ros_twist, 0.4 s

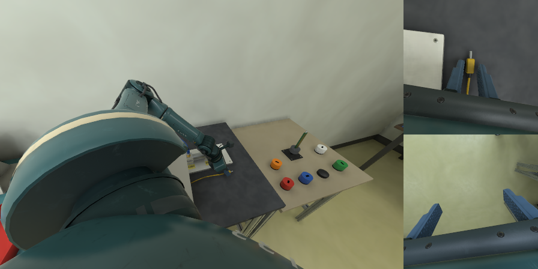R 275 -511 358, 0 0 -100, 0 100 0, 110. L 399 313 22, 41 -29 -87, -45 -89 8, 24. Base. Head 55 41. Camera 78 69 586, 44 62 -65, 82 -57 0

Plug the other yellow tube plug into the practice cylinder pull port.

right_twist: {linear: {x: 0.000, y: 0.000, z: 0.000}, angular: {x: 0.00, y: 0.00, z: 0.00}}
right_gripper: {position: 0.110}
left_twist: {linear: {x: 0.002, y: -0.003, z: -0.015}, angular: {x: 0.00, y: 0.00, z: 0.00}}
left_gripper: {position: 0.024}
cmd_vel: {linear: {x: 0.000, y: 0.000}, angular: {z: 0.000}}
head: {pan: 0.00, tilt: 0.00}
